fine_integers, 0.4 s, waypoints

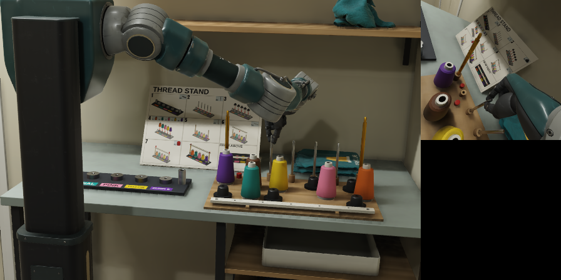R 574 -452 151, 6 6 -100, 80 60 9, 0, tips 15 36 124, 17 54 126, 6 45 63, -10 42 56, -22 41 51. Base. Camera -1160 -483 602, 96 13 -26, 14 -99 2
57407,-45162,15090,13940,27789,1266,0,1480,3603,12443,1704,5352,12596,614,4500,6268,-999,4166,5645,-2174,4144,5116,0,0,0

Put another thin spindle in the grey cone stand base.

58355,-43296,18453,13883,27819,1271,0,1781,4903,12044,1831,4128,12120,612,4500,6254,-1002,4358,5551,-2137,4145,5106,0,3,1
